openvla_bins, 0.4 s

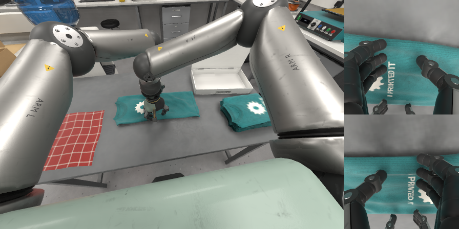R -81 -2 610, -2 45 89, -98 15 -9, 45, tips 0 -32 145, 23 31 147, 0 31 147, -23 31 147. L -106 -134 698, 1 60 80, 99 -14 10, 45, tips 0 32 145, 23 -31 146, 0 -31 146, -23 -31 146. Base. Head -10 55. Camera 1317, 0 -57 -82

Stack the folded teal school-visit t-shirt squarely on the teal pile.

128 134 136 128 128 128 93 128 128 128 128 128 128 128 128 128 128 128 128 128 134 137 128 128 128 92 128 128 128 128 128 128 128 128 128 128 128 128 128 128 128 128 128
